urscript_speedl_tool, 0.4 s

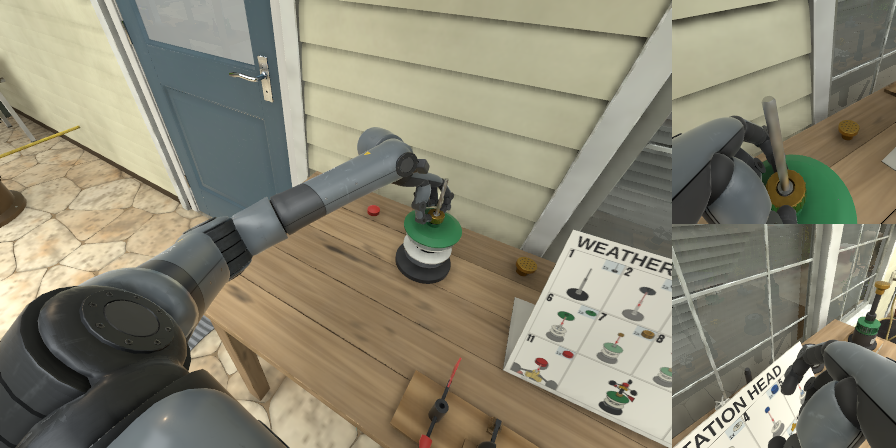R 581 320 172, 0 82 57, 99 9 -12, 25, tips 17 18 108, 26 74 109, 6 44 75, -13 40 67. L 225 487 525, 28 88 -39, -73 -7 -68, 15, tips 17 -24 107, 26 -68 109, 6 -43 65, -13 -41 58. Base. Head 36 44. Camera 1402, 0 69 72, 100 0 0

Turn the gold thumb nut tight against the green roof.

speedl(in_tool([0.000, 0.000, 0.000, 0.00, 0.00, 0.00]), a=5) # right
rq_move(189) # right
set_thumb([0.000, 0.000, 0.000]) # right
set_index([0.000, 0.000, 0.000]) # right
set_middle([0.000, 0.000, 0.000]) # right
set_ring([0.000, 0.000, 0.000]) # right
speedl(in_tool([0.001, -0.005, -0.001, -0.60, -0.09, 1.15]), a=5) # left
rq_move(253) # left
set_thumb([0.000, 0.000, 0.000]) # left
set_index([0.000, 0.000, 0.000]) # left
set_middle([0.000, -0.001, -0.002]) # left
set_ring([0.000, -0.003, -0.003]) # left
set_base([0.000, 0.000, 0.000])
set_head([0.00, 0.00])
